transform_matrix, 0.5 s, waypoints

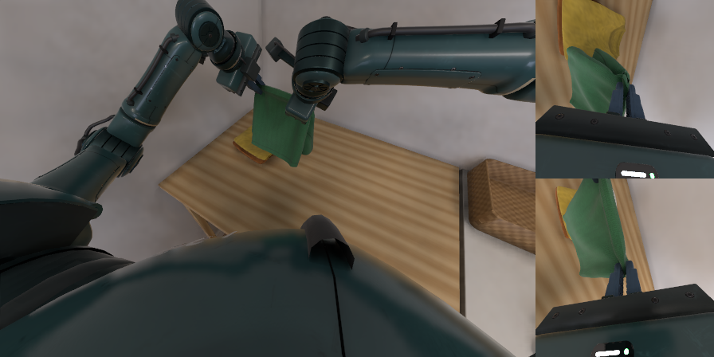R 514 28 1043, 71 5 -70, 68 -31 66, 7. L 573 162 1041, 61 -29 -74, 68 -30 67, 7. Base. Head 14 53. Camera 102 18 1276, 59 15 -79, 25 -97 0
right matrix: 0.186 0.680 0.710 0.514 0.948 -0.313 0.052 0.028 0.257 0.663 -0.703 1.043; gripper: 0.007
left matrix: 0.411 0.681 0.607 0.573 0.912 -0.296 -0.285 0.162 -0.014 0.670 -0.742 1.041; gripper: 0.007
base: 0.000 0.000 0.000
head: 0.248 0.919

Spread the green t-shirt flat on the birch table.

right matrix: 0.186 0.680 0.710 0.514 0.948 -0.313 0.052 0.028 0.257 0.664 -0.703 1.043
left matrix: 0.411 0.680 0.607 0.573 0.911 -0.295 -0.286 0.162 -0.015 0.671 -0.741 1.042
